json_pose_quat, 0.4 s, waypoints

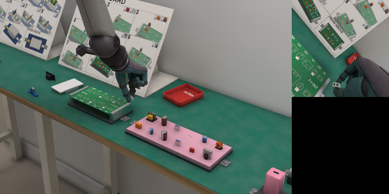R 483 278 70, 10 -6 -99, 47 88 0, 0, tips 15 36 125, 16 57 126, 6 44 71, -10 41 63, -21 39 57. Camera 523 -934 726, 0 88 -48, 100 0 0
{"arm": {"position": [0.483, 0.278, 0.070], "rotation": [0.057, 0.244, 0.968, -0.016], "gripper": 0.000, "thumb": [0.015, 0.036, 0.125], "index": [0.016, 0.057, 0.126], "middle": [0.006, 0.044, 0.071], "ring": [-0.010, 0.041, 0.063], "little": [-0.021, 0.039, 0.057]}}

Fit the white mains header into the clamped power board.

{"arm": {"position": [0.421, 0.327, 0.065], "rotation": [-0.172, 0.314, 0.933, 0.033], "thumb": [0.015, 0.039, 0.124], "index": [0.016, 0.053, 0.125], "middle": [0.006, 0.044, 0.070], "ring": [-0.010, 0.041, 0.062]}}
